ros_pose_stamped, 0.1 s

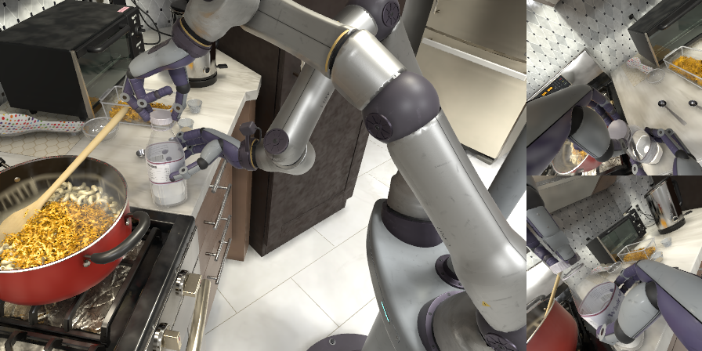R 592 -103 89, 87 34 -35, 36 -93 1, 62, tips 17 8 137, 26 87 138, 6 87 138, -15 85 134. L 601 -97 209, 3 2 -100, -100 6 -3, 34, tips 19 -26 137, 25 -76 138, 5 -76 137, -11 -28 70. Camera 432 522 579, -3 -77 -64, -100 0 6
right_pose: {position: {x: 0.5915, y: -0.1032, z: 0.0893}, orientation: {x: -0.808, y: -0.152, z: -0.561, w: 0.102}}
right_gripper: {position: 0.0621}
right_thumb: {thumb_x: 0.0170, thumb_y: 0.0083, thumb_z: 0.1369}
right_index: {index_x: 0.0258, index_y: 0.0874, index_z: 0.1378}
right_middle: {middle_x: 0.0055, middle_y: 0.0865, middle_z: 0.1377}
right_ring: {ring_x: -0.0148, ring_y: 0.0852, ring_z: 0.1340}
left_pose: {position: {x: 0.6006, y: -0.0966, z: 0.2090}, orientation: {x: -0.684, y: 0.729, z: -0.004, w: 0.015}}
left_gripper: {position: 0.0339}
left_thumb: {thumb_x: 0.0188, thumb_y: -0.0256, thumb_z: 0.1367}
left_index: {index_x: 0.0247, index_y: -0.0763, index_z: 0.1377}
left_middle: {middle_x: 0.0055, middle_y: -0.0756, middle_z: 0.1373}
left_ring: {ring_x: -0.0110, ring_y: -0.0277, ring_z: 0.0705}

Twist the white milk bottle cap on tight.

right_pose: {position: {x: 0.5921, y: -0.1030, z: 0.0889}, orientation: {x: -0.808, y: -0.150, z: -0.561, w: 0.101}}
right_gripper: {position: 0.0468}
right_thumb: {thumb_x: 0.0170, thumb_y: 0.0203, thumb_z: 0.1369}
right_index: {index_x: 0.0258, index_y: 0.0823, index_z: 0.1378}
right_middle: {middle_x: 0.0055, middle_y: 0.0834, middle_z: 0.1376}
right_ring: {ring_x: -0.0148, ring_y: 0.0830, ring_z: 0.1336}
left_pose: {position: {x: 0.6004, y: -0.0966, z: 0.2100}, orientation: {x: -0.661, y: 0.750, z: -0.001, w: 0.012}}
left_gripper: {position: 0.0188}
left_thumb: {thumb_x: 0.0212, thumb_y: -0.0468, thumb_z: 0.1312}
left_index: {index_x: 0.0239, index_y: -0.0679, index_z: 0.1355}
left_middle: {middle_x: 0.0055, middle_y: -0.0651, middle_z: 0.1336}
left_ring: {ring_x: -0.0109, ring_y: -0.0277, ring_z: 0.0711}
